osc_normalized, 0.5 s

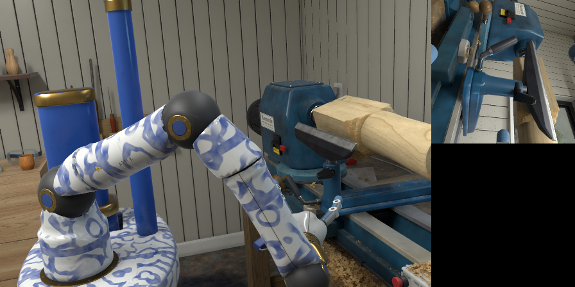R 102 489 978, -92 39 8, 18 24 95, 142, tips 0 -82 147, 71 41 147, -71 41 147. Camera 918 128 1348, -95 21 -23, 23 97 -8

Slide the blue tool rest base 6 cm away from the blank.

[-0.061, 0.051, 0.005, 0.011, 0.006, 0.009, -1.00, 0.000, 0.000, 0.000, 0.000, 0.000, 0.000, 0.000, 0.000, 0.000]
